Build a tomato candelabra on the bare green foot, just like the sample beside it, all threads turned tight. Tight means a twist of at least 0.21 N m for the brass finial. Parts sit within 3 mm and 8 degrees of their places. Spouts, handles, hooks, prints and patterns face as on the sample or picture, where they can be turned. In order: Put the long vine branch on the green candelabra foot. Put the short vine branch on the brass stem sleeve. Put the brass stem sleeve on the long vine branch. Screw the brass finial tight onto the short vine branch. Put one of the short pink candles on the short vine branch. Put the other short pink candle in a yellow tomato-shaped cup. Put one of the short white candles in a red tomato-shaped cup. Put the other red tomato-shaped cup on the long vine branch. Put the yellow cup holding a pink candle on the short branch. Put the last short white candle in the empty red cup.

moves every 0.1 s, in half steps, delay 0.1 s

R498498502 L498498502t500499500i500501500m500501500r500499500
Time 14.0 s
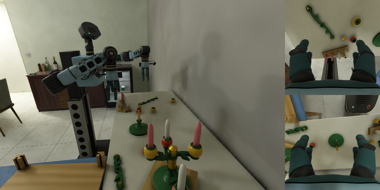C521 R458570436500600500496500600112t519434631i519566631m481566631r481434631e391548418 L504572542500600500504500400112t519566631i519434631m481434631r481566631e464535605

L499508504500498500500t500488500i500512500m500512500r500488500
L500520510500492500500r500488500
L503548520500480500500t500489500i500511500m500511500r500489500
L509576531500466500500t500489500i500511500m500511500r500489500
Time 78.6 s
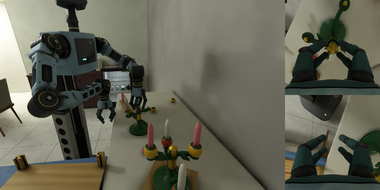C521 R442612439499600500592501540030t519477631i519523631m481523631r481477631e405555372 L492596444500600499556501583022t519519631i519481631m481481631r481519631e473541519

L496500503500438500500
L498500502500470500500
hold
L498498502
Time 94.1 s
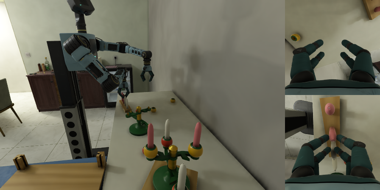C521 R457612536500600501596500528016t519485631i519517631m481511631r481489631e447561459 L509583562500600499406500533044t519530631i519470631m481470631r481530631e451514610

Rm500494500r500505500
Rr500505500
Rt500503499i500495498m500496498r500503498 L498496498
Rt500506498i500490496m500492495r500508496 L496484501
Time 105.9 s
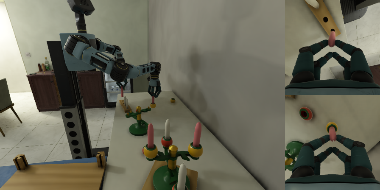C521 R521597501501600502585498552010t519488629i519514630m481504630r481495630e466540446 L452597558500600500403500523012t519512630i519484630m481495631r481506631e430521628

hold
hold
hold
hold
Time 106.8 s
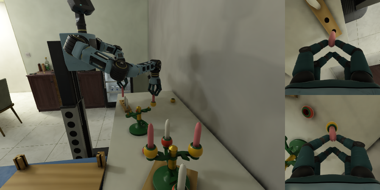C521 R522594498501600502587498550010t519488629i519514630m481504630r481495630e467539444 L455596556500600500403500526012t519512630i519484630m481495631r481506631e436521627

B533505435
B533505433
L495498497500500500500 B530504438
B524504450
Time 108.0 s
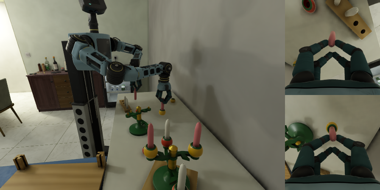C521 R533594463501600502597498524010t519488629i519514630m481504630r481495630e465539427 L485597538500600500414500552012t519512630i519484630m481495631r481506631e485521612

Li500515494
hold
hold
hold
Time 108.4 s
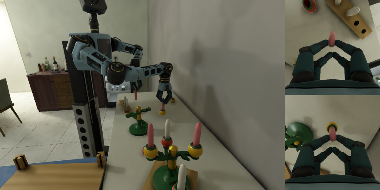C521 R534595463501600502597499524010t519488629i519514630m481504630r481495630e465539427 L485597538500600500414500552012t519512630i519484630m481495631r481506631e486521612

hold
hold
hold
R494494487500498500500t499523488i501461472m500465471r500535472 L512498502500496500500
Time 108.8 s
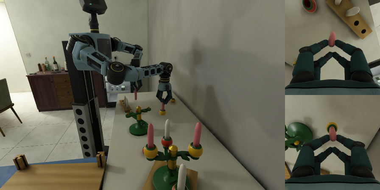C521 R534595463501600502597499524010t519488629i519514630m481504630r481495630e465539427 L485597538500600500414500552012t519512630i519484630m481495631r481506631e486521612

R489488469500496500500t499518492i501466479m500470479r500529480 L532500507500488500500
R484478440500494500500t500515494i501470483m500474483r500525484 L567500513500474498500
R478468416500490500500t500513495i501474486m500477486r500522487 L596502519500462498500
R473460395500486500500t500512495i501477488m500480488r500520488 L621502523500448498500
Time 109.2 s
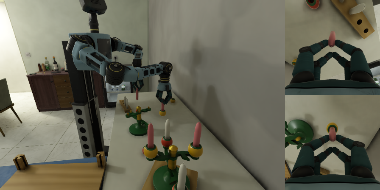C521 R533593459501600502597498526011t518487630i519514630m481505630r481495630e463539424 L490597539500600500411500546012t519512630i519484630m481495631r481506631e485520612

R469456386500482500500t500512495i501479489m500481489r500518489 L630502525500440498500
R465454384500478500500t500511496i501480490m500483490r500517491 L632500525499432496500
R457452387500476500500t500510496i501481491m500484491r500516491 L630500525499430496500
R439448401500472500500i501482492r500516492 L626500526499428496500
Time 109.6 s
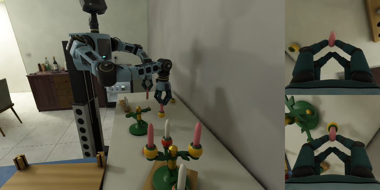C521 R528586440502600502594498535011t518486631i519514630m481505630r481494630e456536411 L512597543500600499401500515012t519512630i519484630m481495631r481506631e486519612

R422446418500470500500t500510496m500485492r500515492 L624502524499430496500
R402444445500470500500i501483492 L626502526501430496500
R390446471500470500500t500509496e414464435 L628502526501434496500
R380448499500472500500r500514492 L630504527501440496500
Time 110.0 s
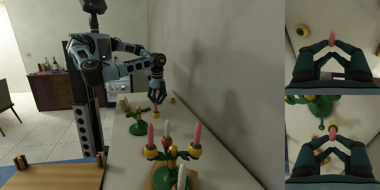C521 R516577425502600502586497550012t518486631i519514630m481505630r481494630e443532398 L534598547501600500404501473012t519512630i519484630m481495631r481506631e490520607

R377454518502476502500r500514493 L630506525501446496500
R375460531502478502500i500484493 L615512524501448496500
R378470534503480504500 L594516519501452496500
R394488532503480504500 L559514513501462496500
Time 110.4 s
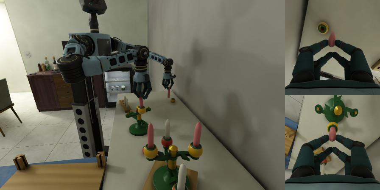C521 R496569426503600502578496563012t518486630i519514630m481505630r481494630e427525389 L557599551502600501419502442012t519512630i519484630m481495631r481506631e496522594

R415506524503482504500 L527510506501476496500
R446516517502486502500 L507506503
R471516509 L500504502
R489512506
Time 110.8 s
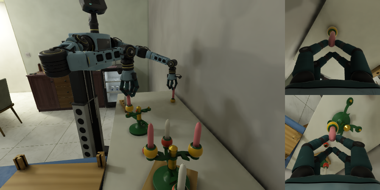C521 R481569430503600503570496571012t518486630i519514630m481505630r481494630e416519385 L564601553503600502430503428012t519512630i519484630m481495631r481506631e498524587

hold
hold
hold
hold
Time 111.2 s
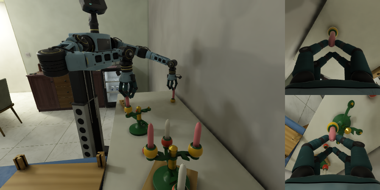C521 R480570431502600504569496572012t518486630i519514630m481505630r481494630e415519385 L565602553503600502431504428012t519512630i519484630m481495631r481506631e498524587

R498498500
hold
L496498503
hold
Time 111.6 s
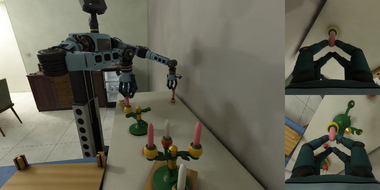C521 R480570431502600504569496572012t518486630i519514630m481505630r481494630e415519385 L565602553503600502431504428012t519512630i519484630m481495631r481506631e498524587

hold
L498496502500498500500
Lt500492498
hold
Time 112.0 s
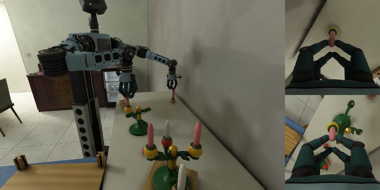C521 R480570431502600504569496572012t518486630i519514630m481505630r481494630e415519385 L565601553503600502431504428012t519512630i519484630m481495631r481506631e498524587

R498498500498500500500
R498498502495498505500 L496502503
R499496504491498510500 L495504505
L495510507
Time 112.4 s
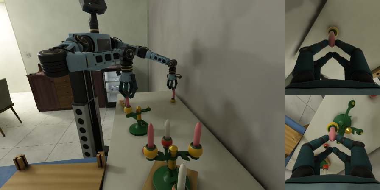C521 R480570431501600502569498572012t518486630i519514630m481505630r481494630e416519385 L565602553503600502431504428012t519512631i519484630m481495631r481506631e498524587

R499500504 L497512505
R496508503 L496516503
R496514501 L496516501
R496520501
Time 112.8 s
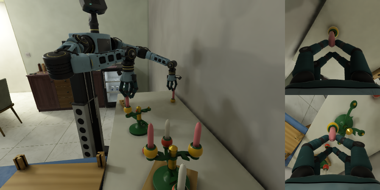C521 R480571431498600500569502573012t518486630i519514630m481505630r481494630e419522386 L564604554503600502431504428012t519512631i519484630m481495631r481506631e498525587

R498522500
R501522504
R503518504i499485494m500486493
R501510504
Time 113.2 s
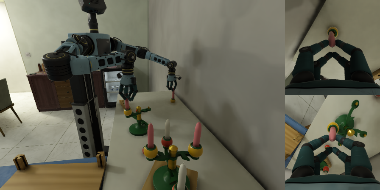C521 R479575431498600500569502573012t518486630i519514630m481505630r481494630e419522387 L564604553504600502431504428012t519513631i519485630m481495631r481506631e498525587

Ri499485494
Ri499485494
Ri499485494
Ri499485494
Rt500507498i499488495m500489495r500511495
R500498502t500502499i500496498m500496498r500504498 L499498504
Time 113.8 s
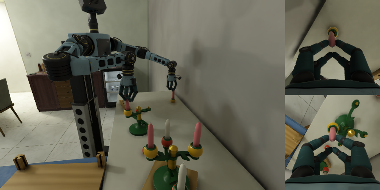C521 R479576431498600500569502573012t518486630i519514630m481505630r481494630e419523387 L564604553504600501431504428012t519513631i519485630m481495631r481506631e498525587

R500496502t500499500i500501500m500501500r500499500 L499488504
Rt500497500i500503500m500503500r500497500 L498484502498490502500
R498494502t500495500i500505500m500505500r500495500 L496482501496482503500t500490496i500513495
R496482503t500482500i500517500m500522500r500479500 L494488499493472505500
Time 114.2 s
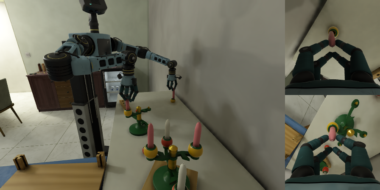C521 R480575431498600500569502573017t518483631i519516630m481508631r481492630e419523387 L565603554503600501433503426012t519513631i519485630m481495631r481506631e498525587

R494464503t500486500i500514500r500479500 L493494497491468506500
R494436511500506500500t500492500i500509500m500517500r500484500 L495498497491470506500
R494416527500512500500r500492500 L498500498492476503500
R488426561500518500500 L498500500
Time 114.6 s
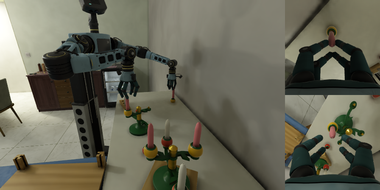C521 R479568432498600500570502571044t518469631i519530631m481528631r481472631e419522386 L564602553500600497447497415012t519512631i519484630m481495631r481506631e498525588

R481452592500522498500e568518521 L498500500498492500500
R476496613500522498500e578526530 L496500501
R475528622500520500500e582524533
R473550622500520500500e582536543
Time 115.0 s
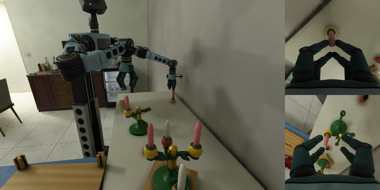C521 R477561447499600499578501562044t518470631i519530631m481530631r481470631e429524389 L564602553500600495452496413012t519512631i519484630m481495631r481506631e498525588

R473558620500518500500e581538551
R473560620502518500500e579542560
R473562620502518500500e576544567
R473562620502520500500e577534574
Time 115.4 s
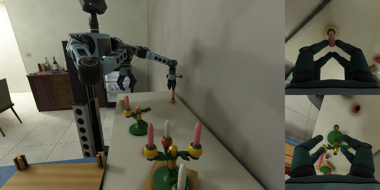C521 R473571467498600499585502553044t518470631i519530631m481530631r481470631e443530397 L564602553500600495452496413012t519512631i519484630m481495631r481506631e498525588

R473562618502520500500e571536584
R475562618502518498500
R475562618502518498500
R473562618502516498500
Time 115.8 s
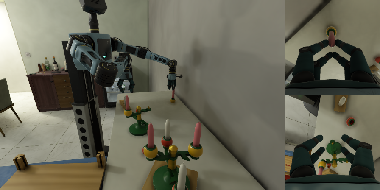C521 R469582488499600499590502543044t518470631i519530631m481530631r481470631e456537412 L564602553500600495451496413012t519512631i519484630m481495631r481506631e498525588

R473562620502516500500
R473564618502514500500
R474564614502512498500
R476562599502510498500
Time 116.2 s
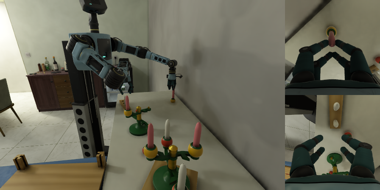C521 R465593508498600499594502535044t518470631i519530631m481530631r481470631e461546431 L564602553500600495451496413012t519512631i519484630m481495631r481506631e498525588

R479556582502508498500 L498498498500498500500
R484542553504508499500
R491528530504506499500
hold
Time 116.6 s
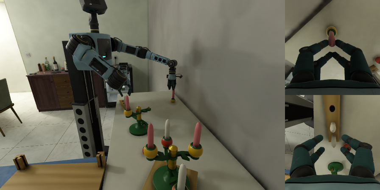C521 R462602521499600499596501529044t518470631i519530631m481530631r481470631e461551445 L564602553500600495452496412012t519512631i519484630m481495631r481506631e498525588

R498508502
hold
hold
hold
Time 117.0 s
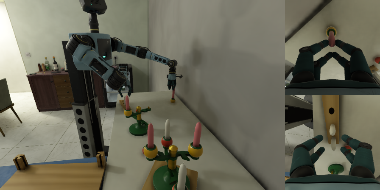C521 R462603522499600500596501529044t518470631i519530631m481530631r481470631e460552446 L564602553500600495452496412012t519512631i519484630m481495631r481506631e498525587

hold
Lt500490495i500513496
hold
hold
L495496497
